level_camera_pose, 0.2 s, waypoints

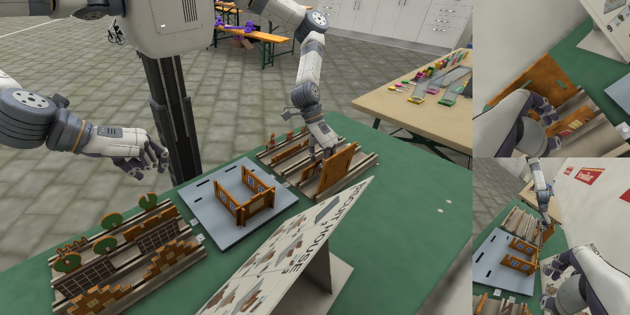R -200 345 395, 21 98 8, 91 -22 35, 31, tips 15 24 124, 23 70 126, 6 70 125, -10 40 67, -22 39 60. L 257 540 639, 0 100 0, -59 0 81, 22, tips 15 -28 124, 24 -65 125, 6 -65 125, -10 -41 66, -22 -40 59. Base. Camera 618, -2 63 78, 100 4 0
R450586349521598508591478535031t500500500i500500500m500500500r500500500l500500500 L564635410500600500441500581022t500500500i500500500m500500500r500500500l500500500 B500500500

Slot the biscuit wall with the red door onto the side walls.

Rt500499500 L564638410500600500440500580014t500497500i500505500m500505500l500500499
